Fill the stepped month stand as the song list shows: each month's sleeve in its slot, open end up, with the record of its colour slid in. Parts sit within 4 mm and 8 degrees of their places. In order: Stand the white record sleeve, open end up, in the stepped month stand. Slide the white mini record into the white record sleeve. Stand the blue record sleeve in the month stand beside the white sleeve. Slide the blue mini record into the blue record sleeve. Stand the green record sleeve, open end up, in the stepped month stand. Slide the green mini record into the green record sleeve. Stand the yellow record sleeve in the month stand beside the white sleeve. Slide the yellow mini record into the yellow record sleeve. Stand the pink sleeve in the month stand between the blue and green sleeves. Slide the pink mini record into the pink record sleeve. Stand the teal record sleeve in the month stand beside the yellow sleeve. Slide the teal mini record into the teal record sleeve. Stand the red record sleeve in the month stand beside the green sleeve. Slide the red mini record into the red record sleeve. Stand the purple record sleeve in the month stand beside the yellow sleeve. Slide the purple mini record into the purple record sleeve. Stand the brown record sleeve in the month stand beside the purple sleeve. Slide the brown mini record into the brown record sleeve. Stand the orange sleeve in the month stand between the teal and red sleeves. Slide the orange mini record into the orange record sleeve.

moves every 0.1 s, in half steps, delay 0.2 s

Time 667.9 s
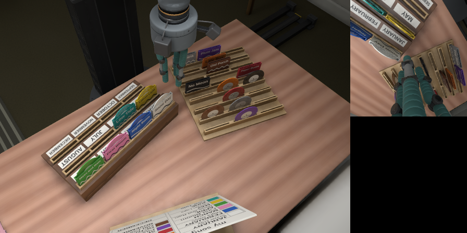C557 R503654380500600500439500579026e493530410

R597520550501514498500
R596520552501514498500
R594520552500514500500
R595520550500514500500
R597522550500514500500
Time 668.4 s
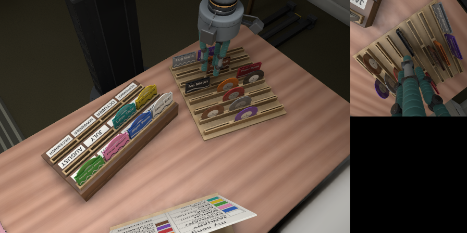C557 R530660395500600500450500587026e513534419

R593526549500514500500
R587528547499514497500
R570528537499512497500
R543526523501508498500
R519518511501506498500
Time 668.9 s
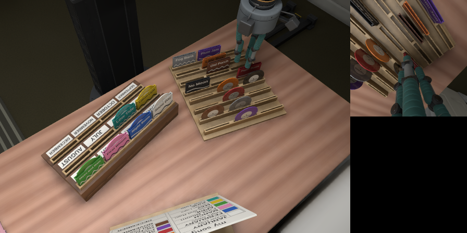C557 R555667408500600500462500593026e531542430

R506508502
hold
R500498500
hold
R500504500
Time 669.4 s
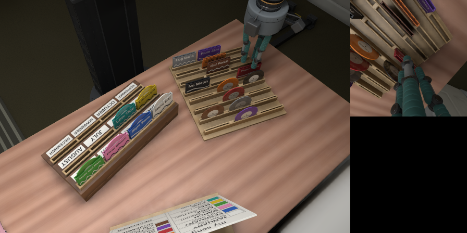C557 R559670411500600500466500594026e535546432

R500512500
R500522500
R500532500
R500532500
R500524500
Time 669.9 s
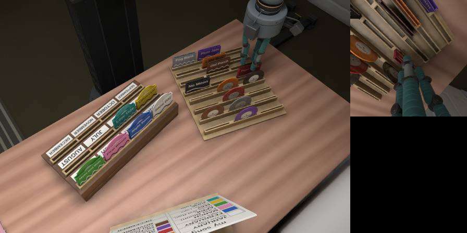C557 R559674411500600500466500594026e536548431

R500512500
R500504500
hold
R500500500500500500484
hold
hold
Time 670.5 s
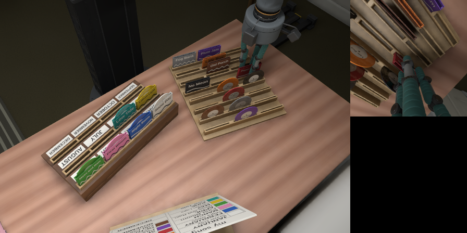C557 R559678410500600500466500594026e538552430

hold
hold
hold
R500496500
R500484500
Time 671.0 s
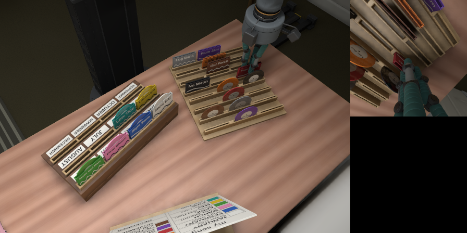C557 R559678410500600500466500594014e538552430

R500466500
R496438499499498502500
R489414494499496502500
R472410482499494502500
R454418469499492502500
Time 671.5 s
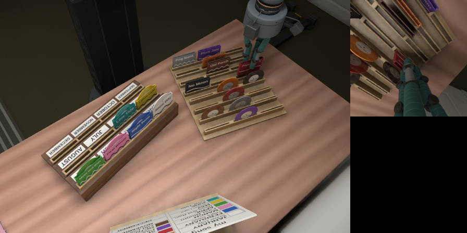C557 R559670410500600500465500594013e535546432

R435436456501492503500
R421454447501492503500
R414470443501492503500
R414480443501490503500
R413486440499490502500
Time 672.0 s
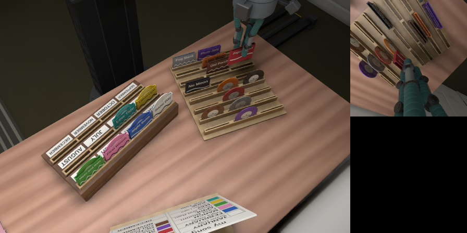C557 R545650401499600499459501591013e521531431

R412490442499492502500
R412490442499492502500
R412490442499492502500
R413490440499492502500
R413490440497492501500
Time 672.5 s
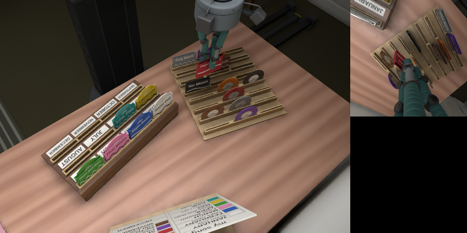C557 R521646385498600498451501587013e505528421

R415490441497492501500
R413490440499492502500
R412490442499492502500
R413490440497492501500
R414490443497492501500
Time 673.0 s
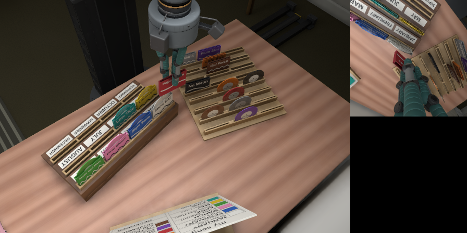C557 R497643369497600498444501583013e490527411

R414490443499492502500
R413492440499492502500
R413492440497492501500
R412492442498492499500
R413494440497490501500
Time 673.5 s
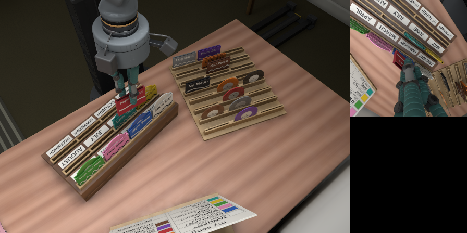C557 R473641352496600497438500578013e474530401

R415506441497490501500
R418524444497492501500
R428548452497492501500
R442568461497492501500
R463582472497492501500
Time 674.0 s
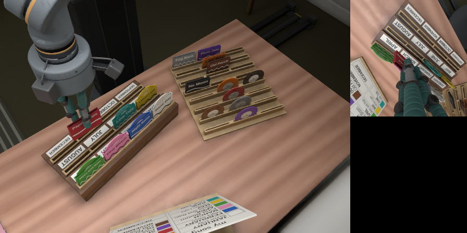C557 R449642336496600496431500573013e458538390

R482586485497492501500
R496566494497494501500
R501542498497496501500
R502518501
R501506503
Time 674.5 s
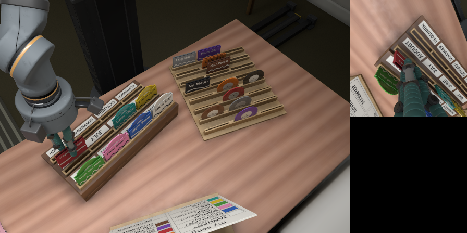C557 R439662330496600495426500567013e450553381

R502500501
hold
hold
R500506500
R500512500
R502512501
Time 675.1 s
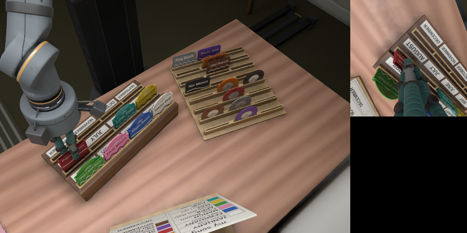C557 R439664330495600494426500567013e451554380

R501510503
R501510503
R502514501503498499500
R501514498506498496500
R499512497507500492500
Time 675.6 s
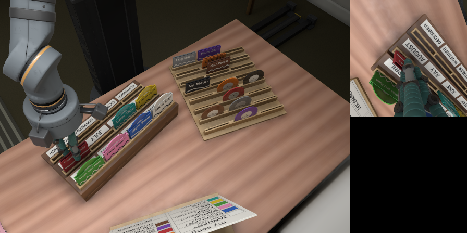C557 R440667330495600494426500567013e451556380

R499510497505500493500
R499508497503500497500
R500506500501500498500
R500502500
hold
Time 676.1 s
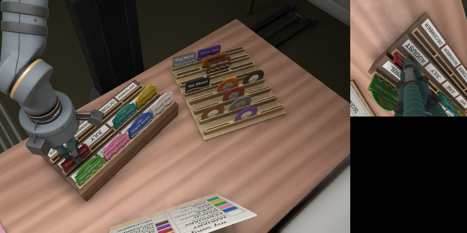C557 R439670330500600500425500566013e447561377

hold
R501502498502500501512
hold
hold
hold
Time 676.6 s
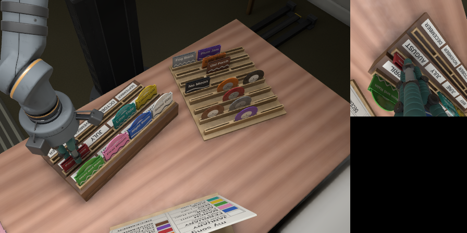C557 R439670330500600500425500566015e447561377

hold
hold
R498490499
R500474500
R505450504500502500500
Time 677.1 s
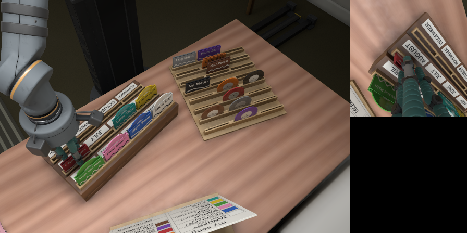C557 R439670330500600500425500566025e447562377

R516424510500506500500
R536412519500508500500
R560424534502510501500
R580448543502510501500
R591472549502512501500
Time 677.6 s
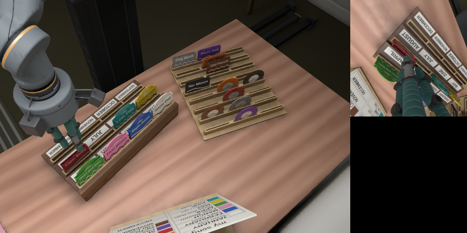C557 R445653333500600499428501570025e451549382

R597490550502512501500
R597502550502512501500
R597508550502512501500
R597510550502510501500
R597508550501510498500
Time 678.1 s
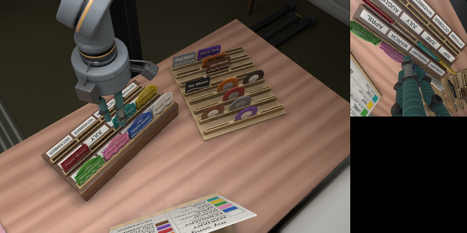C557 R470648346500600499437501577025e468537392

R596508552501512498500
R594508552500512500500
R597510550502510501500
R597510550502510501500
R597510550500512500500
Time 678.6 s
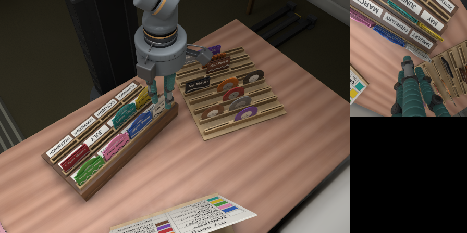C557 R497650360500600499445501584025e487534400

R597510550500512500500
R595510550500512500500
R596512548501510498500
R595518550501510498500
R589532548500512500500
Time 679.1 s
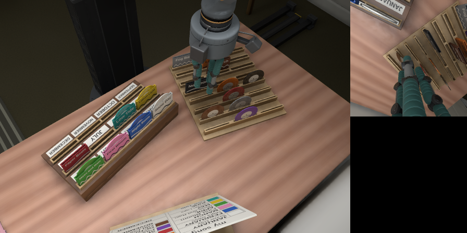C557 R524653374499600500455500589025e505536409

R577546540500512500500
R556550528500510500500
R529542514499508497500
R509526503499504497500
R500510500
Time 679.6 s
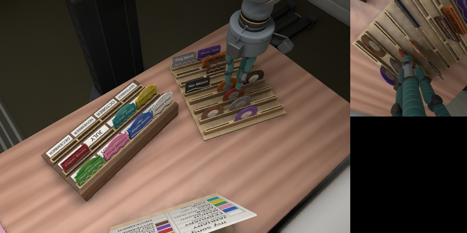C557 R544664385499600500464499593025e521544415

hold
hold
hold
R500506500
R500514500
R501522498
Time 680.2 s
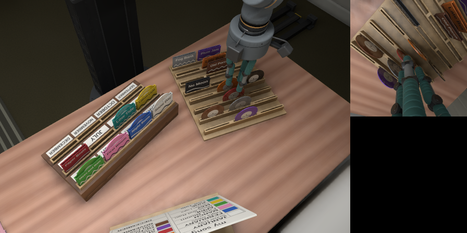C557 R544666385500600500465500594025e523546415

R501528498
R500524500
R500514500
R500506500
hold
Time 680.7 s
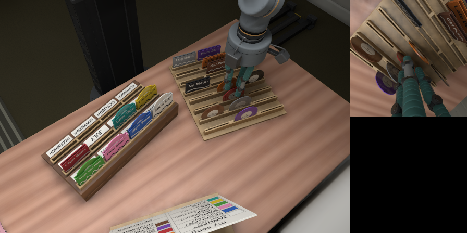C557 R544672385500600500465500594025e524550413

hold
R500500500500500500481
hold
hold
hold
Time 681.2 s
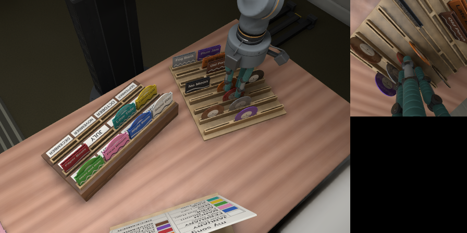C557 R544673385500600500465500594021e524551413

hold
hold
R499492502
R499476502500500500497
R496454499500498500500
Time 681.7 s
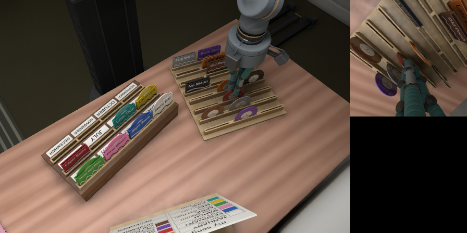C557 R544672385500600500465500594007e524551413

R487430494500496500500
R466426482500494500500
R435444467502492501500
R414462455502490501500
R409470451502490501500
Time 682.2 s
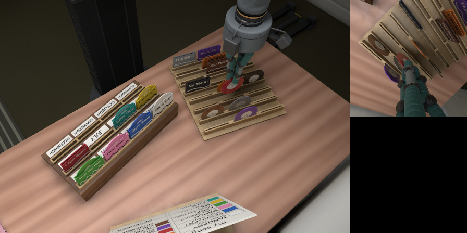C557 R539657382500600499462501592006e519540416

R409472451502490501500
R411472452500490500500
R410474454500490500500
R410476454500490500500
R408476453500490500500
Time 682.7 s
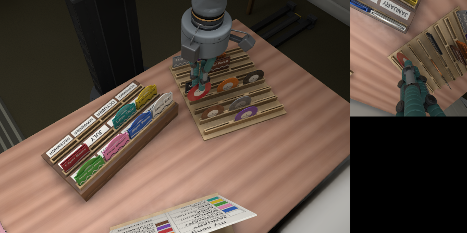C557 R514649369501600500453501588006e501534409

R409474451500488500500
R409472451500488500500
R411474452499490502500
R411474452499490502500
R411474452500490500500
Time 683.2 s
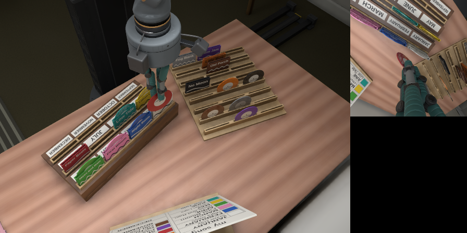C557 R489641356501600500444501583006e484531402

R409476451500490500500
R408476453500490500500
R409478451500490500500
R411482452500490500500
R411498452500490500500
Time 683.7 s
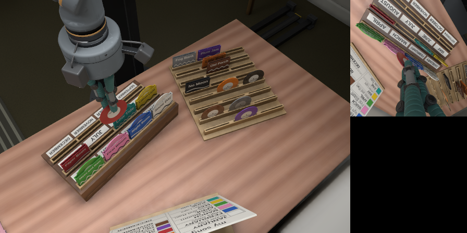C557 R464634343501600500436500577006e467532396

R415520453498490499500
R426546462498490499500
R450570474497490501500
R474570485497490501500
R492552493497492501500
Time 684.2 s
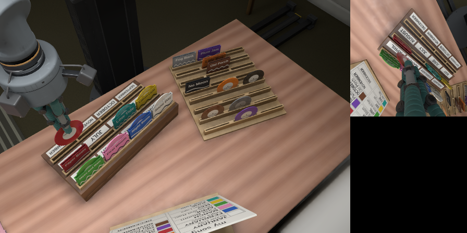C557 R441640331501600500429500570006e450542386

R499528497
R502512501
R500502500500500500500
hold
hold
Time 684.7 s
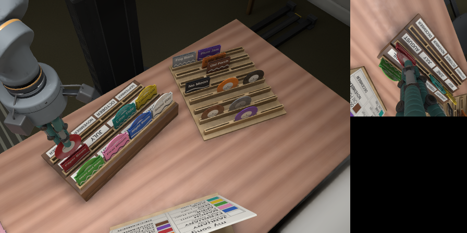C557 R439650330500600499426501567006e448549382

R502504501
R502510501
R500514500
R500516500
R500524500
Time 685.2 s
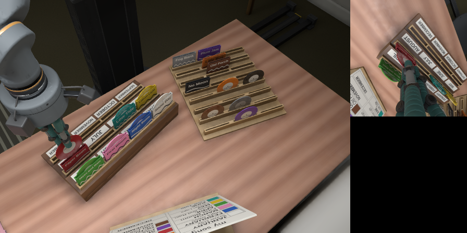C557 R439651330500600500425501567006e448549381

R500534500
R501540498
R503542499
R500534500
R500524500
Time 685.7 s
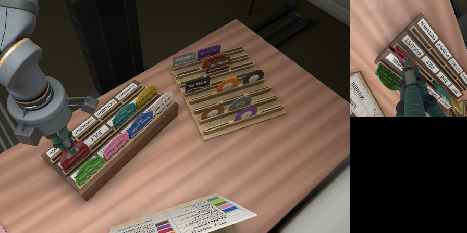C557 R439660330500600500425500567006e448554379

hold
R500502500
hold
hold
R500502500500498500520
hold
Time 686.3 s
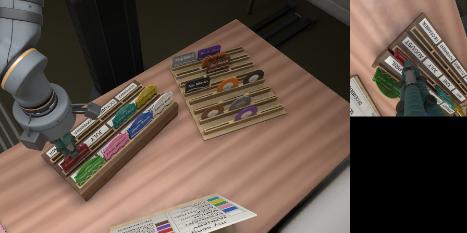C557 R439664330500600500425501567006e447557378

R500502500500500500500
hold
hold
hold
R500492500
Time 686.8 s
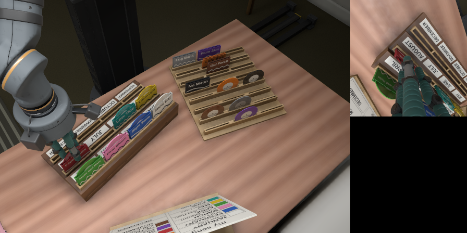C557 R439664330500600500425501566026e447557378

R500478500
R512464515500502500500
R535458540500504500500
R557464560500506500500
R568480572502510501500
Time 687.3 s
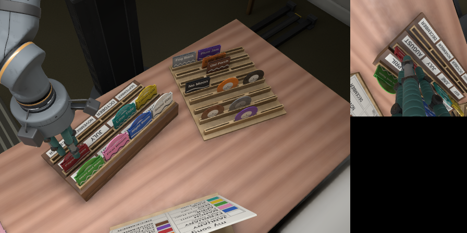C557 R440660331501600499426501567026e448553380

R569494577502510501500
R570500579502510501500
R570502579502510501500
R572504580502510501500
R571504577502512501500
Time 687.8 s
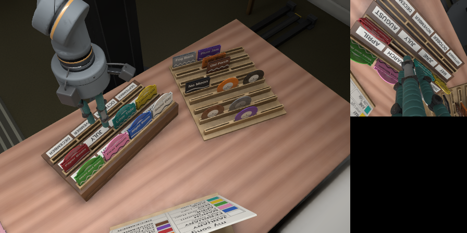C557 R458655350500600499431501573026e462538391

R571504577503512499500
R569504577503510499500
R569504577502510501500
R570504579502510501500
R570504579502510501500
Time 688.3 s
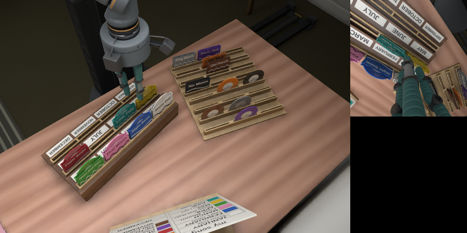C557 R477656371501600499439501579026e477531403

R571504577502510501500
R571504577502510501500
R571504577502510501500
R569504577500510500500
R569506577501510498500
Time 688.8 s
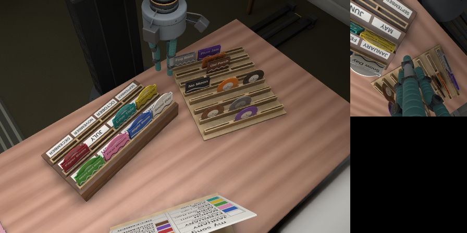C557 R497657393500600499448500585026e493528415

R568506579503512499500
R569510577502512501500
R569516575500510500500e561514563
R564528571500510500500e557526562
R556540564500510500500e555538544
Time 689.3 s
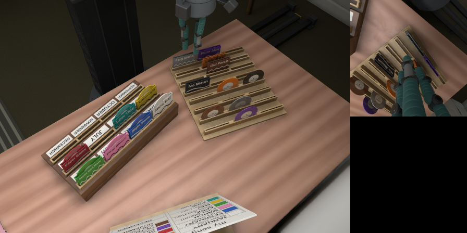C557 R516659414500600500457500590026e509528429

R540546543500510500500
R519540517501508498500
R507524505501504498500
R501510503
hold
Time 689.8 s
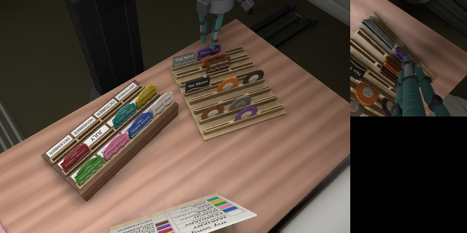C557 R529669428500600500465500594026e522537438

hold
hold
R499506497
R498514499
R499526502
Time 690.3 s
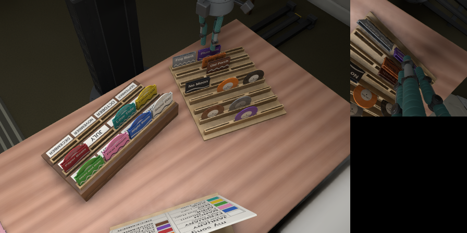C557 R529670429500600500465500594026e523538437

R501534503
R500528500
R500518500
hold
R500502500
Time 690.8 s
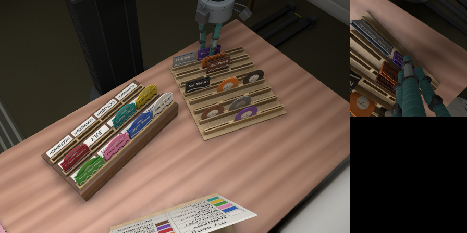C557 R529677429500600500465500594026e524544435

hold
R500500500500500500485
hold
hold
hold
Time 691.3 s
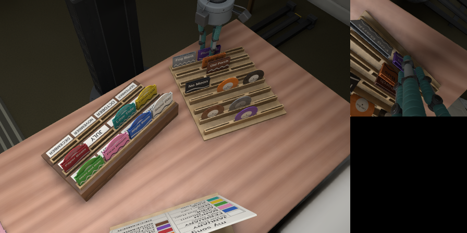C557 R529678429500600500465500594025e524545435

hold
hold
R500492500500500500496
R500478500
R500454500500498500500e472468550
